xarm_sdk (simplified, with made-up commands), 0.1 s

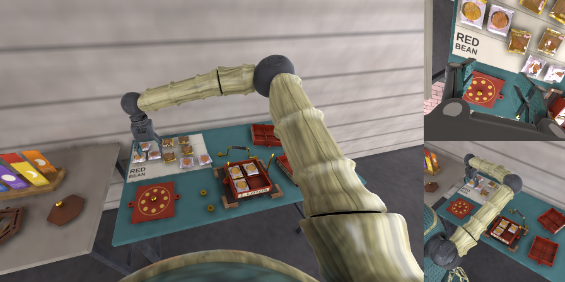R 706 172 175, -1 -1 -100, 8 -100 1, 78. Base. Head -10 41. Camera 133 -15 695, 74 -13 -66, -17 -98 0
arm.set_servo_cartesian([706.0, 171.8, 175.4, 179.5, 0.4, 4.5])
arm.set_gripper_position(595)
base.move(0.0, 0.0, 0.0)
head.move(-10.0, 41.3)

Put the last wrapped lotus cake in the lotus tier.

arm.set_servo_cartesian([742.4, 209.9, 157.2, 179.7, -0.3, 4.5])
head.move(-9.8, 41.3)
